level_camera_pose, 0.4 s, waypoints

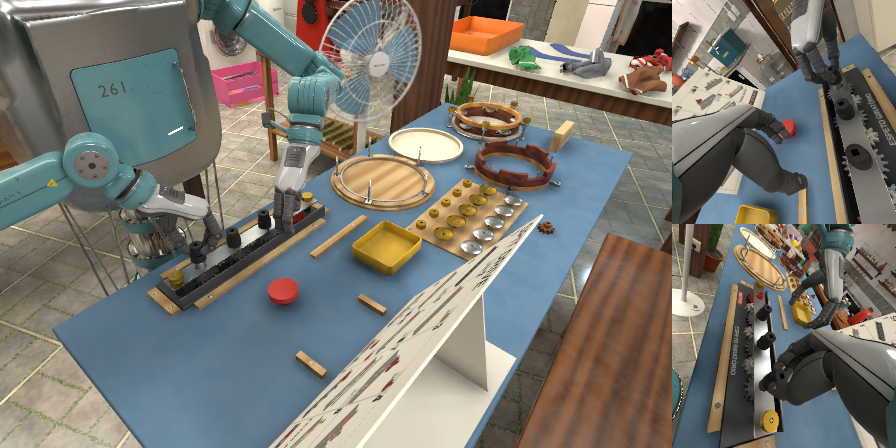R -246 474 555, -1 100 0, 97 1 25, 15, tips 16 32 124, 25 62 125, 6 62 125. L -79 458 626, -1 100 0, 16 0 99, 61, tips 15 -9 124, 24 -85 125, 6 -85 125. Base. Camera 560, 1 60 80, 100 -1 0
R439619389499600500597501525015t500500500i500500500m500500500 L480614407499600500516500599061t500500500i500500500m500500500 B500500500

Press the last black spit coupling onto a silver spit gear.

R439620389499600500597501525000t501514496i499493498m500494498 L480614406499600500516500599061i500499500
